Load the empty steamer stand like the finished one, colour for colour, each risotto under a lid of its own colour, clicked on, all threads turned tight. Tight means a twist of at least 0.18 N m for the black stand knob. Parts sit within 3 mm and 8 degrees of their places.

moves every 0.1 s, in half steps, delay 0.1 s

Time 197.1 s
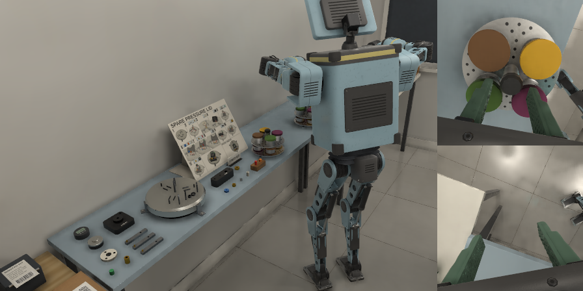C525 R735674822509600499490500401072e768617755 L625688784500600500576500435046e559620745

L463424472
L444432461
L425448448
L413462440
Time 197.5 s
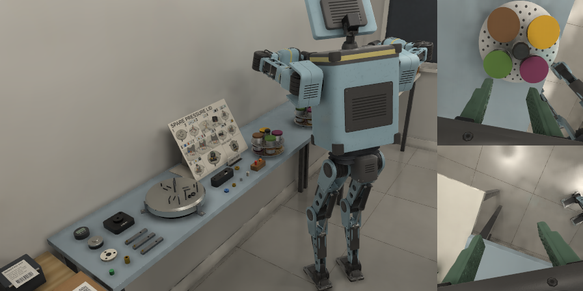C525 R735674822508600499490500401072e768617755 L615673777500600501576500435046e549611741

L417474440e419480442
L427480448
L446486461
L465490474
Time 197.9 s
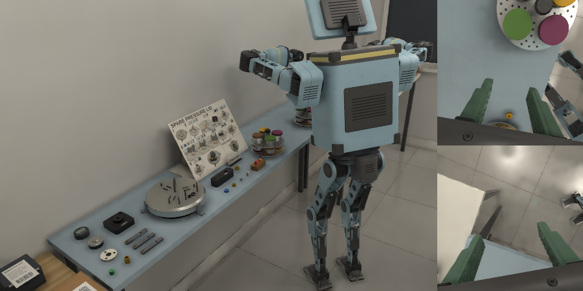C525 R735674822509600499490500401072e768617755 L598667765500600501576500435046e532607728

L483496487
L494500496
hold
hold
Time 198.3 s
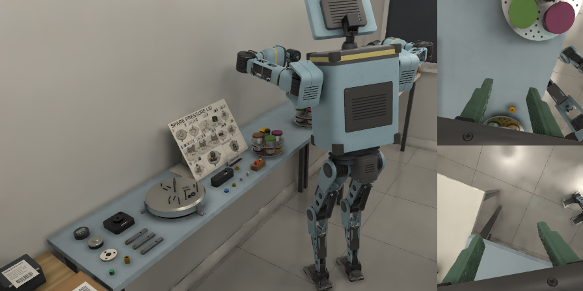C525 R735674822509600499490500401072e768617755 L595666762500600500576500435046e527607724

hold
hold
hold
hold
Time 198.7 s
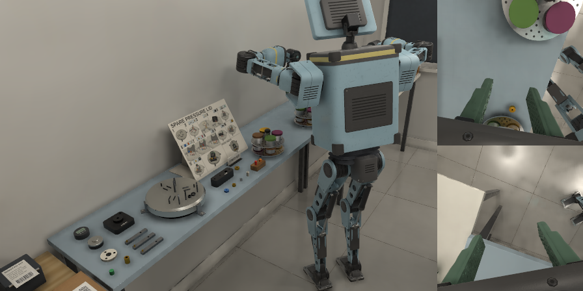C525 R735674822509600499490500401072e768617755 L595666762500600500576500435046e527607724

hold
hold
hold
hold
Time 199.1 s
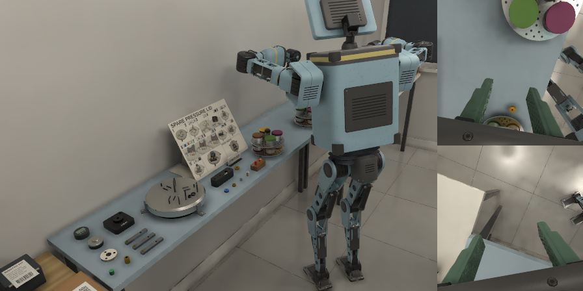C525 R735674822509600499490500401072e768617755 L595666762500600500576500435046e527607724

done
